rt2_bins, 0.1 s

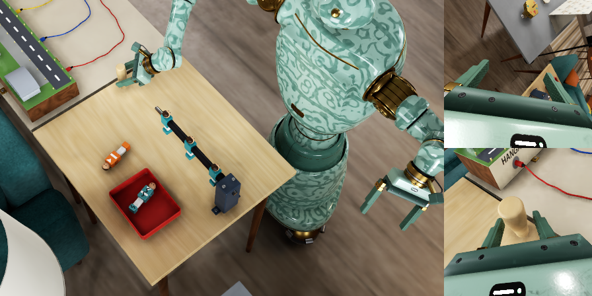R 514 -502 54, 60 -55 -58, -67 -74 1, 58. L 370 467 396, 63 8 -77, 56 -74 38, 110. Base. Camera 1071 581 1688, -35 -35 -87, -76 64 5

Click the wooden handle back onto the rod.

0 128 128 128 128 128 128 122 128 128 128 128 128 128 0 128 128 128
